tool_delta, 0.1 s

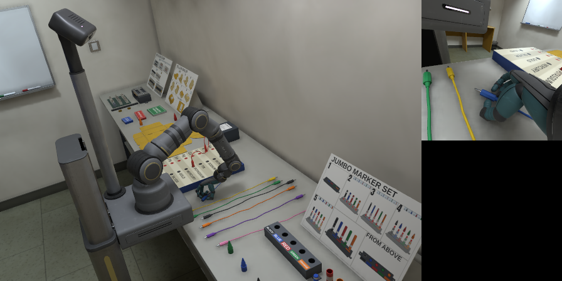R -170 982 1371, -28 84 -47, -86 0 52, 13, tips 14 22 90, 14 58 92, 5 37 62. Base. Camera 981, -6 45 89, 99 14 0

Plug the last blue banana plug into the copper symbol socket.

R500500500500500500495t500505500i500495500m500500501
